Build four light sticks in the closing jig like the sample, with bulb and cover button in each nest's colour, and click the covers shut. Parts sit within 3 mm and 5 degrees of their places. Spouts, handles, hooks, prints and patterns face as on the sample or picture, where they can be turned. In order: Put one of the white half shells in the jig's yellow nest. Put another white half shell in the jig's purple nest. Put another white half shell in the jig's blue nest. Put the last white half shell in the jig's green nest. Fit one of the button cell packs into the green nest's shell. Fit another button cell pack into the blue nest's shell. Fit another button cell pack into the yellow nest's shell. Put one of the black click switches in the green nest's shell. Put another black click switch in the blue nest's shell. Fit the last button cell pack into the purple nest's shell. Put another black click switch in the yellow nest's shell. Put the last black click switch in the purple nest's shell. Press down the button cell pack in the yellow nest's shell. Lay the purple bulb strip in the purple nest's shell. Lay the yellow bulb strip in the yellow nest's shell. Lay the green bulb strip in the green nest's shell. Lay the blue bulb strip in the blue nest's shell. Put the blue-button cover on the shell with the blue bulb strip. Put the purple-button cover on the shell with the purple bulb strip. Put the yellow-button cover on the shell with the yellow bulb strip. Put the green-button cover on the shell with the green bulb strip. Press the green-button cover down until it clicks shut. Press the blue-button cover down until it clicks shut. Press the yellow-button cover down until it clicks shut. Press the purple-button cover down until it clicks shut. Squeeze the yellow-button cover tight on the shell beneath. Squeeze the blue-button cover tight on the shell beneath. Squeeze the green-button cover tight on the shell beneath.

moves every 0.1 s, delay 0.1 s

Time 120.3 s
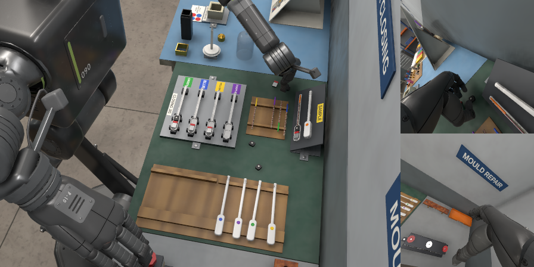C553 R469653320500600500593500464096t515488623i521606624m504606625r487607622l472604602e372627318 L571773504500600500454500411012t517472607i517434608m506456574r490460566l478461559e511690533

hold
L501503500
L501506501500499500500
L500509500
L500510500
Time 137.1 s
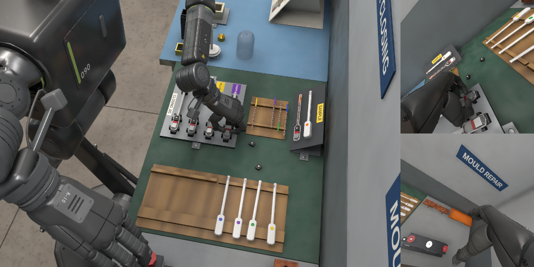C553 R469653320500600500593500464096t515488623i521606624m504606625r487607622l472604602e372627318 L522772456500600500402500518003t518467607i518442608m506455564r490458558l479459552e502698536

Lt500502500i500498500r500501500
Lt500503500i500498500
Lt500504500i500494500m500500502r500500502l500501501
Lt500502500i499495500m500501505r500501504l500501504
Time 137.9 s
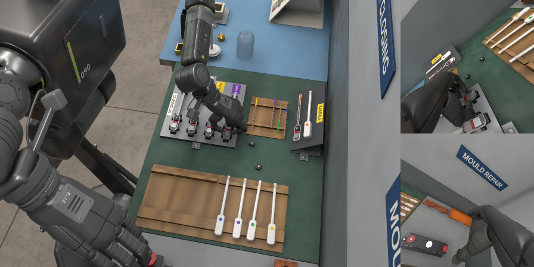C553 R469653320500600500593500464096t515488623i521606624m504606625r487607622l472604602e372627318 L522772456500600500402500518010t518471606i517435608m506456570r490460562l478460555e502698536

Lm500500502r500500502
Lr500500502l500500502
Lr500500502
L501498501t500495500i501505500m500500501r500499502l501501502
L500494501
L498493502500501500500
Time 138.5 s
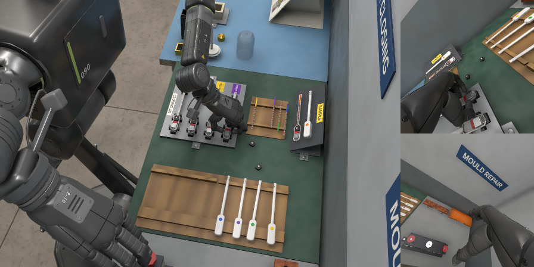C553 R469653320500600500593500464096t515488623i521606624m504606625r487607622l472604602e372627318 L522772456500600500402500518010t518471606i518435608m506456574r490460565l478460559e502698536

L495495502i500505500
L495498503500502500500t500499500
L496500502t500499500
L498501501t500498500
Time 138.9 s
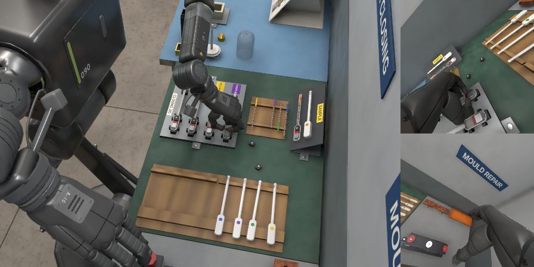C553 R469653320500600500593500464096t515488623i521606624m504606625r487607622l472604602e372627318 L520770457500600500402500519001t518466607i518442608m506456574r490460566l479461560e501697537

L499503500t500501500
L500505500t500497498i501504498m500500499r500500499l500500499
L500506500t500499500i500501500m500500501r499500500l500499500
L500506500t500497499i500503499m500501500
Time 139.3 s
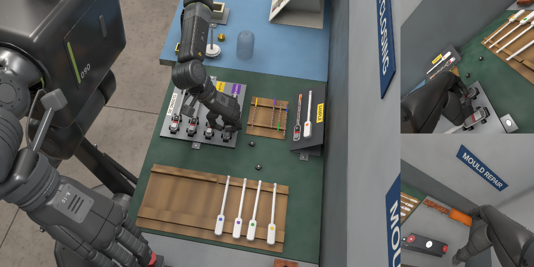C553 R469653320500600500593500464096t515488623i521606624m504606625r487607622l472604602e372627318 L519771457500600500402500520000t518465606i519444607m506456574r490460566l479461559e501697537

L500506501t501492496i501506497m500500498r500500498l500500498
L500506501t501487493i502511494m500500497r500500497l500500497
L500506501t500501501i499496503m500499501r500500501l500500501
L500506501i498494504m500500502r500500502l500500502
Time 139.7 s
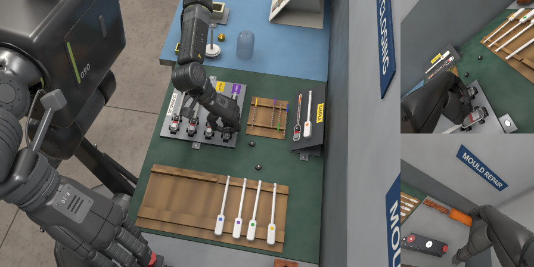C553 R469653320500600500593500464096t515488623i521606624m504606625r487607622l472604602e372627318 L519773457500600499402500520000t518460604i520448604m506457572r490460564l479461558e501698537

Li498493505
Li498493506
Li498492507
hold
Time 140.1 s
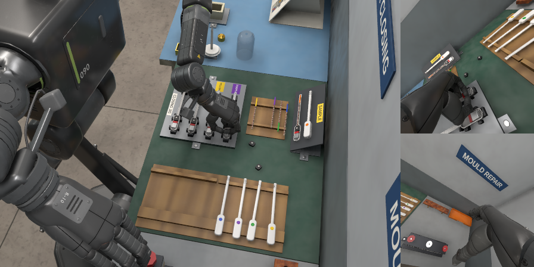C553 R469653320500600500593500464096t515488623i521606624m504606625r487607622l472604602e372627318 L519773456501600499402501520000t518462606i519447604m507457574r490460566l478461559e500698537

Li498491507
hold
L501503503i497490507
L502500503t500503500i497487507
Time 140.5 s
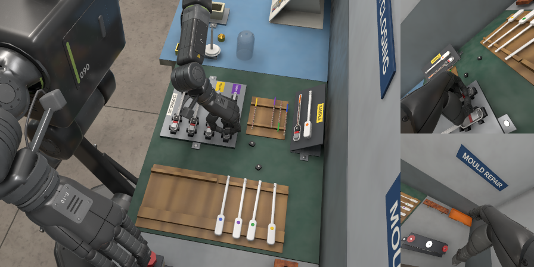C553 R469653320500600500593500464096t515488623i521606624m504606625r487607622l472604602e372627318 L519773456501600499402501520000t518462606i519446605m507457574r490460566l478461559e500698537

L503499502t500509502i496480506
L503498502t499509501i496480504
L504499501t500507500i497483502
L506499500i499493500
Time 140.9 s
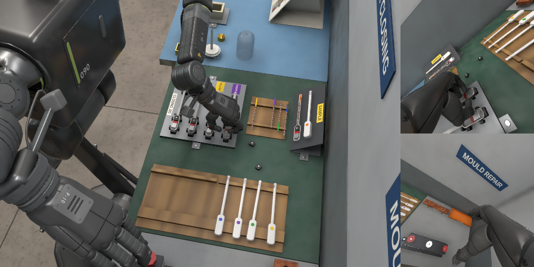C553 R469653320500600500593500464096t515488623i521606624m504606625r487607622l472604602e372627318 L519772457500600499402500520010t518469607i517431611m506457574r490460566l478461559e501698537

L507499498i501507497
L507499498i502511497
L505501499
L503502500i501503498
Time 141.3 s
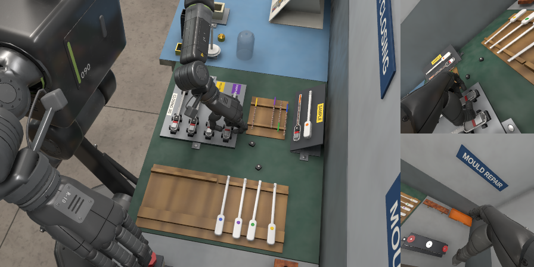C553 R469653320500600500593500464096t515488623i521606624m504606625r487607622l472604602e372627318 L521772456500600500402500520014t518472606i517430609m506457574r490460566l478461559e501698537

L501503500t500499500i501506499
L500503500t500499500e502499498
Lt500497500
Lt500497500i500505500
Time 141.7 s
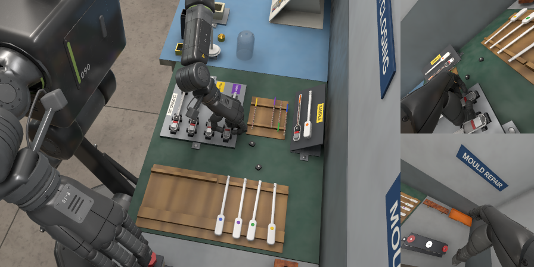C553 R469653320500600500593500464096t515488623i521606624m504606625r487607622l472604602e372627318 L522773456500600500402500520010t518471606i518437608m506457574r490460566l478461559e502698536

L501500501t500497500i500505500
Lt500497500
Lt500497500i501505500
L501500500t500501500i500501500
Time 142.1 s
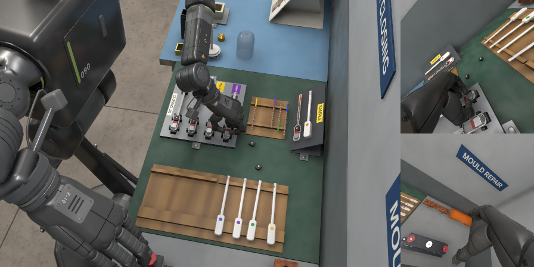C553 R469653320500600500593500464096t515488623i521606624m504606625r487607622l472604602e372627318 L522773456500600500402500520004t518468607i518442608m506457574r490460566l478461559e502697536

L501500500499500500500t500499498i500503498m500500499r500500499l501500499
L501499500497500500500t500497497i500503497m500500497r500500497l501500497
L501498501496500501500t501495498i501504498
L501497501495500501500m500500497r500500497
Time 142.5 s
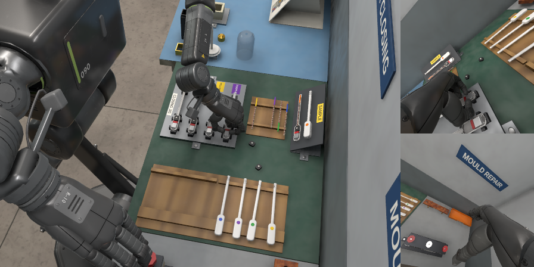C553 R469653320500600500593500464096t515488623i521606624m504606625r487607622l472604602e372627318 L522773456500600498402500520004t518468606i518443608m507457573r490460565l479461558e502697537

L500497501496500501500t500497499m500500497r500500497l500500498
L500497501497500501500m500500497l500500498
Li501505497m500500497r500500497l500499498
L501499500
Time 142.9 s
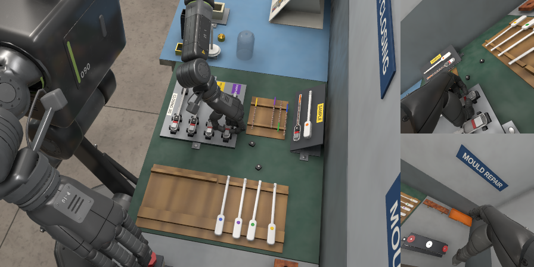C553 R469653320500600500593500464096t515488623i521606624m504606625r487607622l472604602e372627318 L522772456499600493402500520003t518467607i519442608m507456569r490460561l479461555e501695539

Lt500497498m500500497r500499498l500499498
hold
hold
L501501500m500499499r500499499l500499499
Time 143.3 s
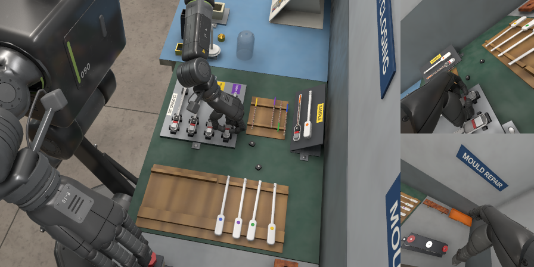C553 R469653320500600500593500464096t515488623i521606624m504606625r487607622l472604602e372627318 L522772456498600492402500520003t518467607i519443608m507456565r490459559l478459553e501695539

L501502500
L501503500
L501503500i500504498r500499499
Lt500499499i500501499r499500500
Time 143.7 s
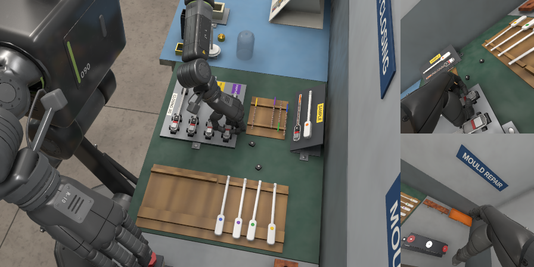C553 R469653320500600500593500464096t515488623i521606624m504606625r487607622l472604602e372627318 L522772456498600492402500520003t518467607i519443608m507456565r490458558l478458552e501696539

L500502501t500501500i500499500r500501500
Lt500502500r500501501
Lt500503500i500498500
Lt500505500i500494500m500501502r500500502l500501501
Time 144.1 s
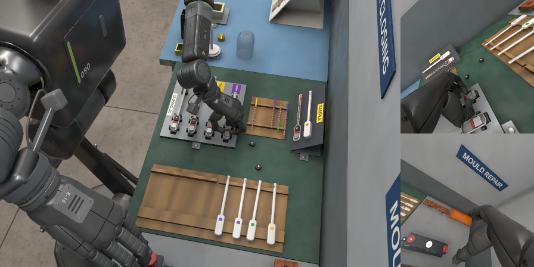C553 R469653320500600500593500464096t515488623i521606624m504606625r487607622l472604602e372627318 L522773456498600492402500520005t518469607i519442608m507456565r490459558l478458552e500696539

Li499493500m500501505l500502503
Lt499501500i499495500m500500506r500500502l500500503
Lm500500506r500500502l501501505
Lm500500505r500500502l501501504
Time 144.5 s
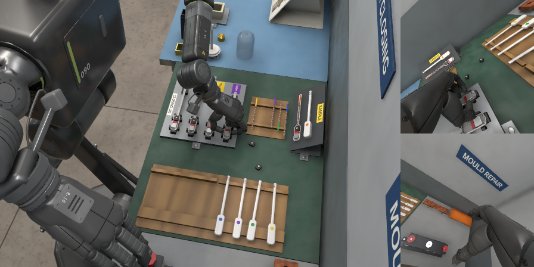C553 R469653320500600500593500464096t515488623i521606624m504606625r487607622l472604602e372627318 L522773456498600492402500520012t518472607i518435608m507456570r490459561l478459555e500696539

L501499500r500500502
L501497500r500500502
L502494500r500500502l500500501
L503492499500497501500r500500502
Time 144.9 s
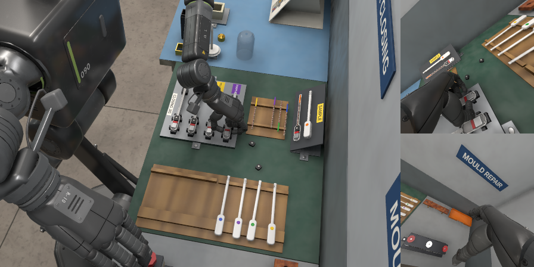C553 R469653320500600500593500464096t515488623i521606624m504606625r487607622l472604602e372627318 L522773456498600492402500520011t517472607i518435608m507457574r490459563l479461559e501696539

L506491498501492502500t500501500i500499500r500500502
L513493495501482505500
L521497493502471508500e513514474
L527499491502462508500r500500501
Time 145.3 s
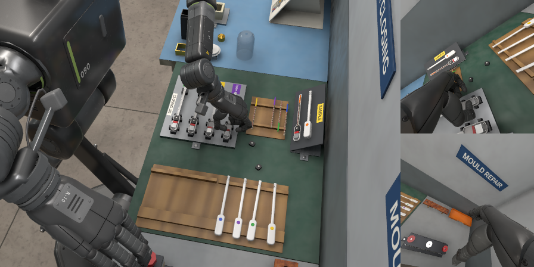C553 R469653320500600500593500464096t515488623i521606624m504606625r487607622l472604602e372627318 L525769455495600493400495503012t517472607i518434608m507457574r490459565l479461559e502697537

L528500491503458505500
L525501492504457501500
L521504493506458497500e505524452
L515507494507465496500
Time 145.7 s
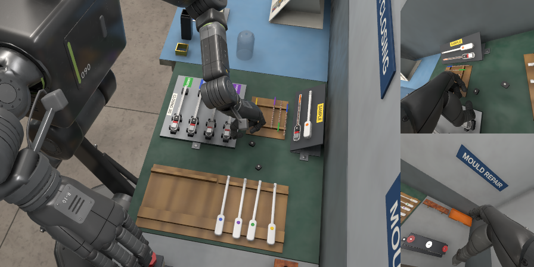C553 R469653320500600500593500464096t515488623i521606624m504606625r487607622l472604602e372627318 L534770452493599493411490455012t517472607i518434608m507457574r490459566l479461559e506706522

L511508495506474496500
L506507498504484497500
L503505500503492498500
hold
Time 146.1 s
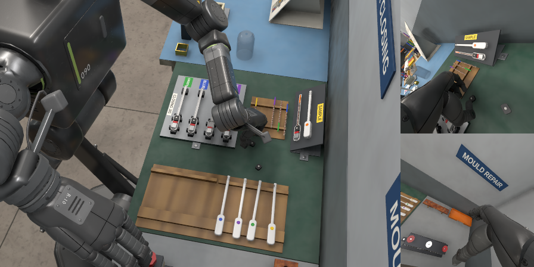C553 R469654319500600500593500464096t515488623i521606624m504606625r487607622l472604602e372627318 L539772450499600499435499424012t517472607i518434608m507457574r490459566l479461559e506712507

hold
hold
hold
L501503500500499500500
L501506501500498500500
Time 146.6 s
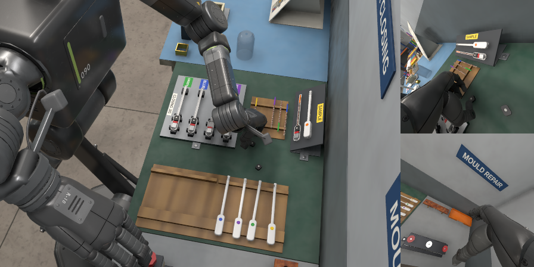C553 R469653320500600500593500464096t515488623i521606624m504606625r487607622l472604602e372627318 L539773450500600500437500422012t517472607i518434608m507457574r490459566l479461559e506713506

L500509501
L500509501500499500500
L500508501
L501506501
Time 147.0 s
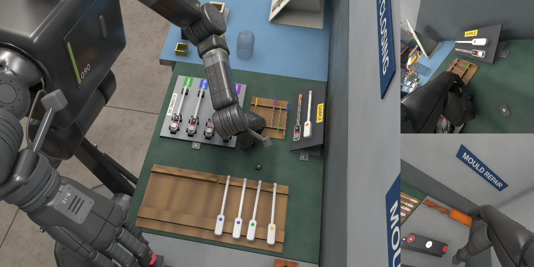C553 R469653320500600500593500464096t515488623i521606624m504606625r487607622l472604602e372627318 L539777450500600500439500421012t517472607i518434608m507457574r490459566l479461559e505714505

L501504501
hold
hold
Lt500497500i500503500
Lt500495500i500505500
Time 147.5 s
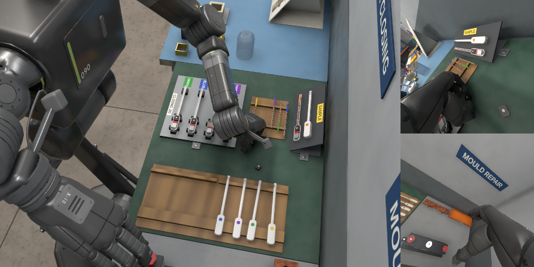C553 R469653320500600500593500464096t515488623i521606624m504606625r487607622l472604602e372627318 L539778450500600501439500421012t517472607i518434608m507457574r490459566l479461559e505714504

Li500505500
Li500505500
Li501505500
Lt500498500i501505500
